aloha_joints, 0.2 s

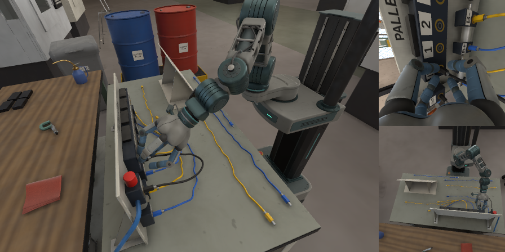R joints -5 -39 26 103 33 5 -110, 738 260 213, 80 3 -60, -45 69 -57, 33, tips 0 -20 156, 31 0 157, 0 32 157, -21 0 156. Torso joints 584. Base. Camera 693 653 632, -18 -74 -65, -96 28 -6
[-0.082, -0.687, 0.460, 1.793, 0.568, 0.087, -1.916, 0.21, 0.000, -0.020, 0.156, 0.031, 0.000, 0.157, 0.000, 0.032, 0.157, -0.021, 0.000, 0.156, 0.584, 0.000, 0.000, 0.000]

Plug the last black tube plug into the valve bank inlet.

[-0.082, -0.692, 0.437, 1.804, 0.574, 0.099, -1.920, 0.23, 0.000, -0.029, 0.158, 0.027, 0.000, 0.157, 0.000, 0.027, 0.157, -0.030, 0.000, 0.158, 0.584, 0.000, 0.000, 0.000]
